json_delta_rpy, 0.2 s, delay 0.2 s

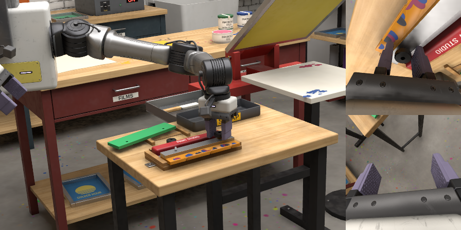R 492 57 198, 6 63 -77, 98 -19 -9, 94. L 526 590 54, 0 1 -100, -68 -74 -1, 35. Camera 1976 240 608, -94 15 -32, 17 98 -6

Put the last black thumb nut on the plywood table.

{"left": {"rotation": {"roll": 0.1, "pitch": 0.2, "yaw": -22.6}}}
